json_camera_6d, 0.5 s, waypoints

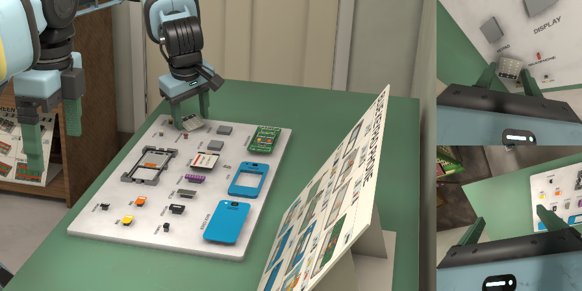R -229 -1 1023, -1 90 44, 25 -42 87, 110. L -58 -60 1567, 6 75 66, -83 41 -39, 55. Base. Camera 1468, 1 -90 -44
{"right": {"position": [-0.229, -0.001, 1.023], "rotation": [-0.968, -0.121, 0.218, 0.249, -0.421, 0.872], "gripper": 0.110}, "left": {"position": [-0.058, -0.060, 1.567], "rotation": [0.558, 0.524, -0.644, -0.828, 0.406, -0.387], "gripper": 0.055}, "base": [0.000, 0.000, 0.000]}

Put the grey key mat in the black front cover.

{"right": {"position": [-0.228, -0.001, 1.023], "rotation": [-0.968, -0.121, 0.218, 0.249, -0.421, 0.872], "gripper": 0.110}, "left": {"position": [-0.058, -0.058, 1.568], "rotation": [0.550, 0.526, -0.648, -0.833, 0.403, -0.380], "gripper": 0.043}, "base": [0.000, 0.000, 0.000]}
